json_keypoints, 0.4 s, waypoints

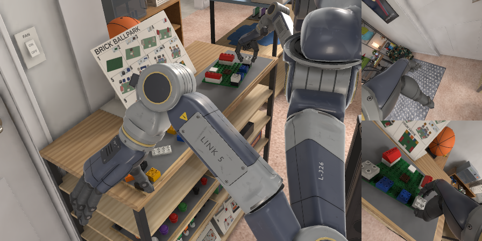R 297 -606 50, 0 0 -100, 99 -15 0, 34, tips 15 20 124, 23 69 125, 6 69 125, -11 43 56, -22 42 51. L 402 410 296, 0 0 -100, -82 -57 0, 96, tips 15 12 123, 21 -106 124, 4 -106 125, -13 -107 122, -28 -104 102. Base. Camera 144 747 755, 27 -75 -60, -96 -28 -9
{"right": {"points": [297.4, -605.6, 170.1, 270.7, -601.7, 50.1, 324.0, -609.7, 50.1], "thumb": [15.5, 19.9, 124.2], "index": [23.2, 69.0, 125.5], "middle": [6.3, 68.6, 125.3], "ring": [-10.6, 42.9, 56.0], "little": [-22.0, 42.0, 51.3]}, "left": {"points": [401.3, 410.0, 416.3, 353.8, 377.2, 296.2, 449.4, 442.8, 296.5], "thumb": [15.1, 12.0, 123.1], "index": [21.1, -105.7, 124.2], "middle": [4.0, -106.2, 125.3], "ring": [-12.5, -106.9, 121.5], "little": [-28.1, -104.4, 102.2]}, "base": [0.0, 0.0, 0.000]}

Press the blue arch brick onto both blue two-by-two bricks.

{"right": {"points": [295.8, -600.7, 195.1, 258.3, -595.6, 75.1, 333.7, -606.2, 75.2], "thumb": [15.4, 11.3, 124.2], "index": [23.3, 82.3, 125.4], "middle": [6.3, 82.6, 125.3], "ring": [-10.4, 40.5, 62.0], "little": [-21.0, 39.6, 58.5]}, "left": {"points": [401.3, 410.0, 415.3, 353.8, 377.1, 295.2, 449.5, 442.7, 295.4]}, "base": [-0.3, -0.2, 0.000]}
